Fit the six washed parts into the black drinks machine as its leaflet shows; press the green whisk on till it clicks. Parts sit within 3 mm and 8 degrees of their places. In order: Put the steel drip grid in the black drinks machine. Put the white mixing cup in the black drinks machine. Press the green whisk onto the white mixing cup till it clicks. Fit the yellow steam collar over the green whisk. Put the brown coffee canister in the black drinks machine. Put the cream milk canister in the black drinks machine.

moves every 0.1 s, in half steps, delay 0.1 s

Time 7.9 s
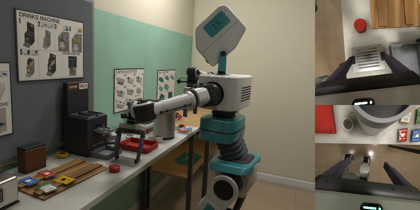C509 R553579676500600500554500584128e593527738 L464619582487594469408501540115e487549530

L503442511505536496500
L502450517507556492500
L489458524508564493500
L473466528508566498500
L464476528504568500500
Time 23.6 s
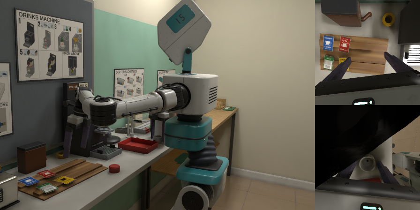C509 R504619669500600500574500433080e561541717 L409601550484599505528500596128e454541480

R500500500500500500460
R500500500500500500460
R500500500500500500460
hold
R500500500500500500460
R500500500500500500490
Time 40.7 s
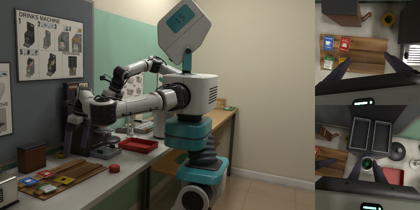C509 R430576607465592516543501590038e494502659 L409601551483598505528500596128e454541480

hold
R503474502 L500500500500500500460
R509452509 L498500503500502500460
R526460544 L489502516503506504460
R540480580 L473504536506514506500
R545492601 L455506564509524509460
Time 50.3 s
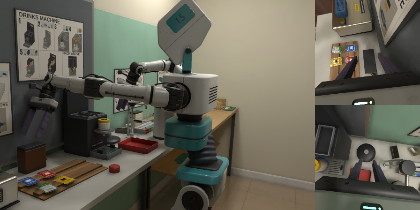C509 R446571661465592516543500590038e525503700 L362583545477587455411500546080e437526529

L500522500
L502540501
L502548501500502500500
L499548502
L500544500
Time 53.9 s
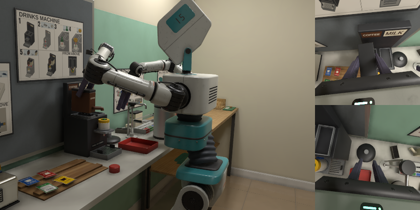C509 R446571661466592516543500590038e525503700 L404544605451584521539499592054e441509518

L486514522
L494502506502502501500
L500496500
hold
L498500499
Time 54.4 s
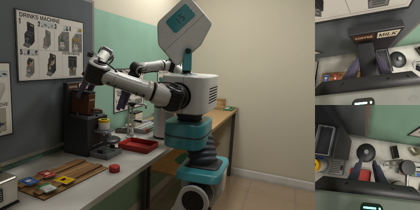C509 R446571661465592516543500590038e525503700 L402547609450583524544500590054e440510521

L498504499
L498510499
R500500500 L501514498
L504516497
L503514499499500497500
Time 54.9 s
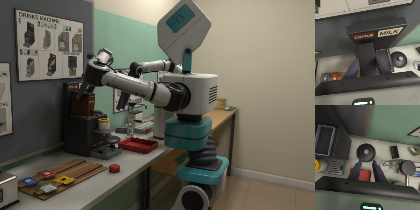C509 R446571661465592516543501590038e525504700 L402549609450583524544500590054e440511520

L498510499497500496500
L495508502497500494500
L495508504497500494500
L496504503497500496500
hold
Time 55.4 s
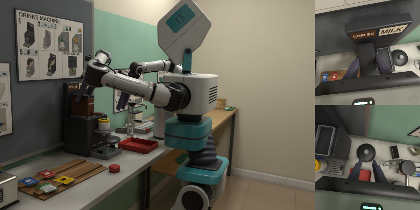C509 R446571661465592516543500590038e525504700 L401552610455586522544501590054e439512522

L500500500
hold
L500502500500500500522
hold
hold
hold
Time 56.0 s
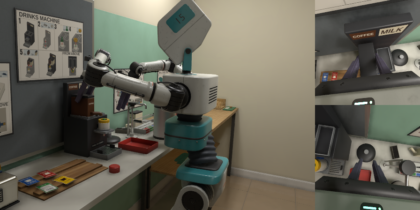C509 R446571661465592516543501590038e525504700 L401552610455587521544501590054e439512523

hold
hold
hold
hold
R499476518499506497540 L500478500
R502450538499514497540 L499454497
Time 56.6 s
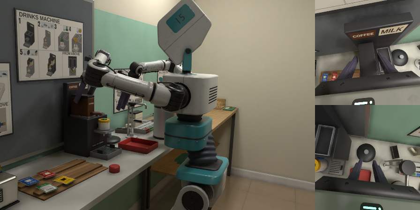C509 R446571661465592516543501590038e525504700 L401553610455587521544501590076e439512523

R504432562499524497540 L497438489
R506426584498532495540 L489438475
R509444603498538495500e523484504 L473456446
R510472618500542496500e521492507 L461478419
R511504623502546497500 L457496412
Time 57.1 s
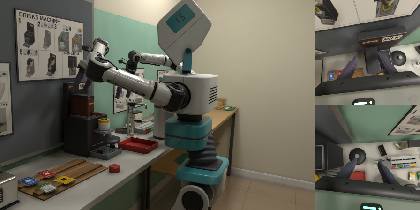C509 R447556677473594521561500579081e530499701 L399539605455587522544501590076e441507519

R510530622506552497500 L459506418
R507548619508556498500 L467514436
R507556611509556500500 L474514456
R516556612511550501500 L488508477500498500500
R523550614511542501500 L497502494
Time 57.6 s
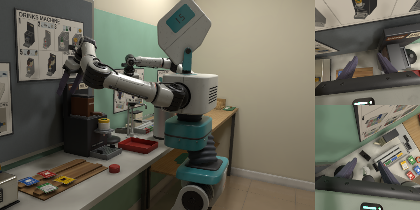C509 R450563713491593535593496536082e530504704 L388540583455587522544500590076e443512504

R530544615510536503500e508522511
R531542616510532503500e510520510
R533540617510530503500
R535540614510528503500
R533538610511526504500
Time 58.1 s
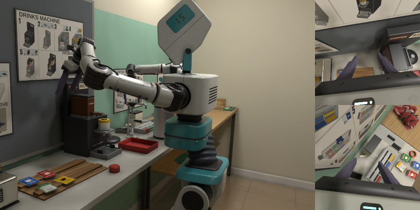C509 R458575746503590543600496501082e530511706 L388540582455586522543500590076e444512504

R530534602511522504500
R523526577509516505500
R514516549505512503500
R505506524
hold
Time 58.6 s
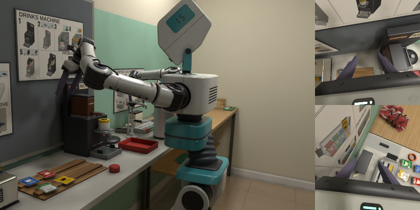C509 R466583769510587548598500481082e528518707 L388540583455586522543500590076e443512504

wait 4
R498500499
hold
hold
hold
R493520508
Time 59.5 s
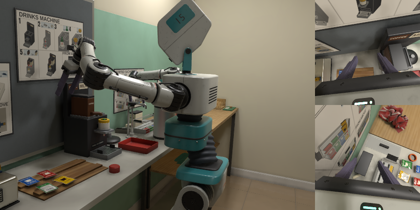C509 R465584770510587549598500481082e527519707 L388540583455587522543500590076e443512504

R489540515
R490548513
R493548508502498501500
R498544503
R501542503
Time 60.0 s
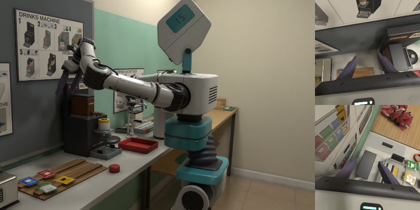C509 R463593772509587549598500481082e524524706 L388540583455587522543500590076e443512504

R499538502
R498532499
R500518500
hold
hold
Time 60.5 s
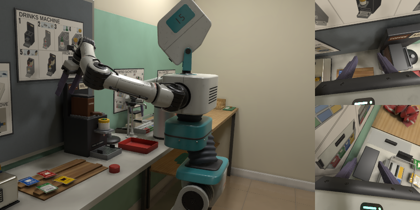C509 R463603773509586549598500482082e523529706 L388540583455587522543500590076e443512504

hold
R500500500500500500460
R500500500500500500460
R500500500500500500460
hold
R503500499500500500460
R500502500500500500490
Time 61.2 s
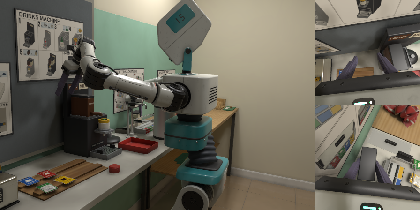C509 R463602773509587549598500482054e523529706 L388540582455586522543500590076e443512504

R500484500500500500490
R499454497500500500490
R496418491
R493394476500498500500
R491380467498496499500
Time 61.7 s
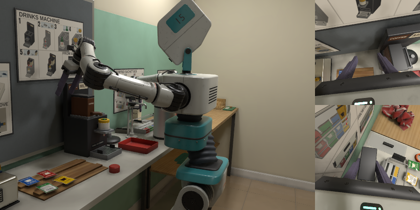C509 R463590771509587549598500482054e524524706 L388540583455587521543500590076e443512504

R490378465498496499500
R487382458498494499500e503440483
R485386448497490501500e503440483
R483394436496484500500
R478404421496478500500
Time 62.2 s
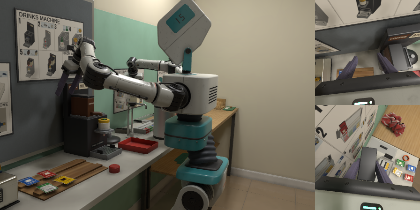C509 R460558759505588548599500490054e526508703 L388540583455587521543500590076e443512504

R473422405496470500500
R471440392493462501500
R468456386493458501500
R466468380495456502500
R464474377496452503500
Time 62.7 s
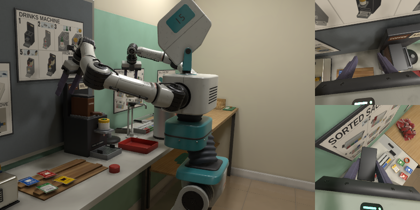C509 R452540731490590542597500523054e531498701 L388540583455587522543500590076e443512504

R464476377498448503500e507482492
R462482376500448504500e501482489
R460488375502450505500
R459496376503456504500
R458504378504466505500
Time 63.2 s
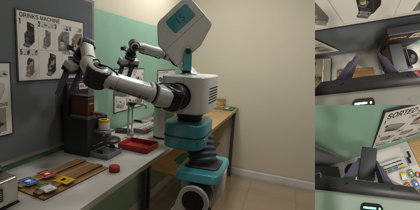C509 R441535696468589533575503566054e532493699 L388540583455587522543500590076e443512504

R455508379504472505500
R457512380503478504500e454486459
R459514381503482504500e450486449
R459512381503482504500e448490446
R457514380503484504500e445494439
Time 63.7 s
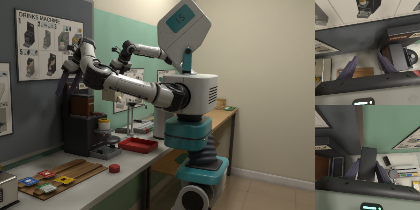C509 R431538666459587528560502580054e520490688 L388540583455587521543500590076e443512504

R458514383504484505500e446496433
R457516384504484505500e449500428
R456514386504484505500
R456518411503488504500
R455522454501492503500
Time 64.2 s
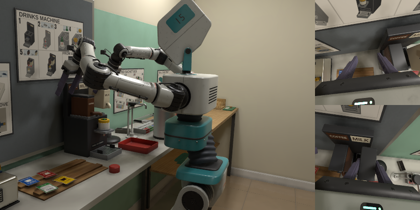C509 R418543633452584525546500589054e505490668 L388540583455587521543500590076e443512504

R463518488501496503500
R484508500
hold
hold
hold
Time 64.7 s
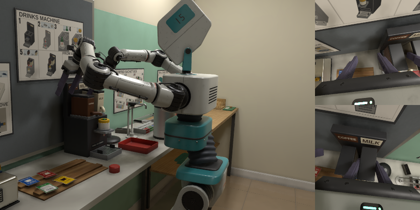C509 R411547627450583524543500590054e500493662 L388540583455586522543500590076e443512504

R499498502
R499500502
R502506501
R502510501
R502514501
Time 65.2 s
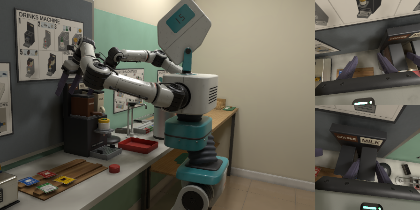C509 R411548627450583524543500590054e500493662 L388540583455587522543500590076e443512504

R504516500
R503514499499500497500
R499510502498500495500
R495508502497500494500
R495506502497500494500
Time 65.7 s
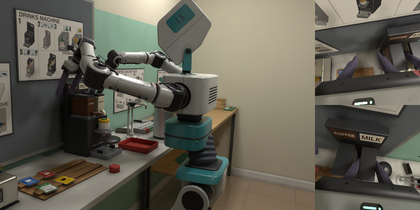C509 R411552627452585523543500590054e499495663 L388540582455587522543500590076e443512504

R497504501
hold
hold
R500504500500500500522
hold
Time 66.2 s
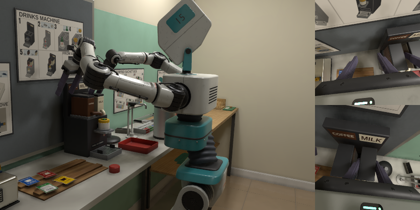C509 R411552628454586522543500590054e498496662 L388540583455586522543500590076e443512504

hold
hold
hold
hold
hold
hold
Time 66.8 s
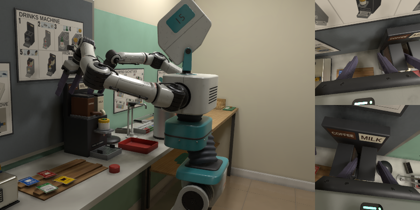C509 R411553628455586522543500590076e498497662 L388540583455587522543500590076e443512504

R498472499
R503444499
R523434499
R547438499
R580458501
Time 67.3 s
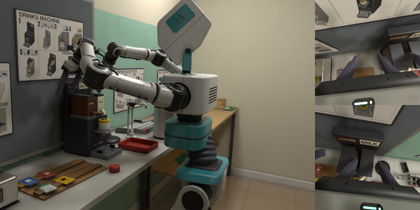C509 R413543627455586522543500590076e500493662 L388540582455587522543500590076e443512504

R605478501
R612486501e558464548
R606490499501500498500
R581494499
R553496500
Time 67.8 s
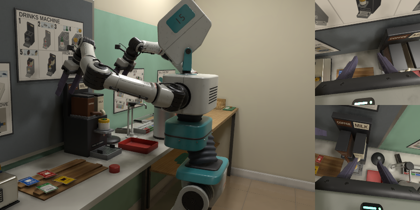C509 R439536627453586522543500590076e514483673 L388540583455587522543500590076e443512504

R527500501
hold
hold
hold
hold
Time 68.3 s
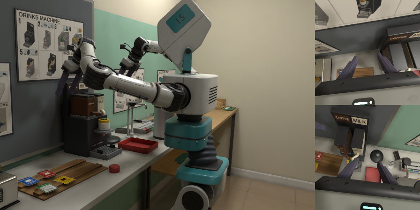C509 R446535627454586522543500590076e517482676 L388540582455587522543500590076e443512504

hold
hold
hold
hold
hold
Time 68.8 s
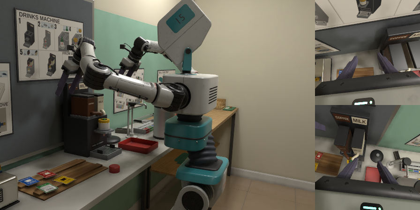C509 R446535627455586522543500590076e517482676 L388540583455586522543500590076e443512504

hold
hold
hold
hold
hold
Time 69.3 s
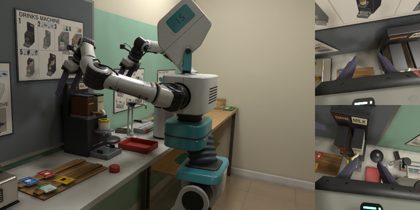C509 R446535627455586522543500590076e517482676 L388540583455586522543500590076e443512504

done
